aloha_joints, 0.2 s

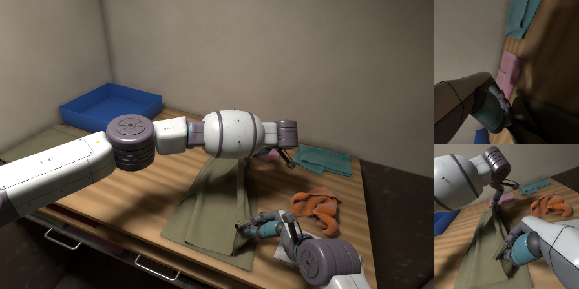R joints 80 80 -48 125 95 -45 61, 622 -228 96, -14 76 -64, 98 -1 -22, 0, tips 21 60 151, 31 78 153, 6 82 155. L joints 124 -9 -96 40 47 -94 35, 957 -63 75, -13 66 -74, -99 -7 11, 0, tips 22 -36 153, 29 -56 153, 8 -56 152. Torso joints 366. Base. Camera 188 -336 683, 72 38 -58, 52 -85 9
[2.163, -0.149, -1.671, 0.702, 0.824, -1.644, 0.617, 0.00, 0.022, -0.036, 0.153, 0.029, -0.056, 0.153, 0.008, -0.056, 0.152, 1.403, 1.391, -0.831, 2.174, 1.662, -0.793, 1.063, 0.00, 0.021, 0.060, 0.151, 0.031, 0.078, 0.153, 0.006, 0.082, 0.155, 0.366, 0.000, 0.000, 0.000]

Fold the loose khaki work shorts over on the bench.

[2.164, -0.143, -1.670, 0.709, 0.823, -1.641, 0.616, 0.00, 0.026, -0.072, 0.140, 0.029, -0.037, 0.144, 0.007, -0.050, 0.148, 1.406, 1.389, -0.832, 2.175, 1.657, -0.803, 1.070, 0.00, 0.025, 0.086, 0.137, 0.029, 0.060, 0.147, 0.006, 0.070, 0.150, 0.366, 0.000, 0.000, 0.000]
